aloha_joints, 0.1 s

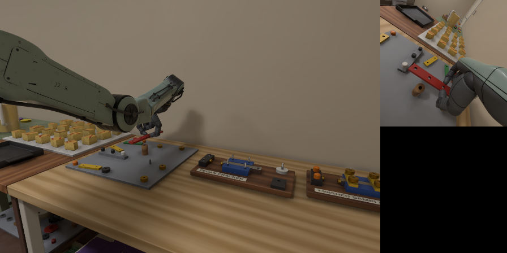R joints -3 57 48 37 -97 -73, 775 160 70, 0 0 -100, 11 99 0, 9, tips 23 36 129, 24 74 130, 8 54 75, -14 52 68. Torso joints 558. Base. Camera -17 -432 362, 87 43 -24, 44 -90 0
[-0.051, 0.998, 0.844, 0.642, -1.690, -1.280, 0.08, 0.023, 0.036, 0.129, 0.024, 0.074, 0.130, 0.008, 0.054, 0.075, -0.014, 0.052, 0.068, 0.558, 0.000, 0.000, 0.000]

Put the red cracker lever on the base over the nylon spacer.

[-0.022, 0.955, 0.938, 0.631, -1.688, -1.191, 0.00, 0.024, 0.049, 0.123, 0.026, 0.061, 0.124, 0.008, 0.054, 0.076, -0.014, 0.052, 0.068, 0.558, 0.000, 0.000, 0.000]
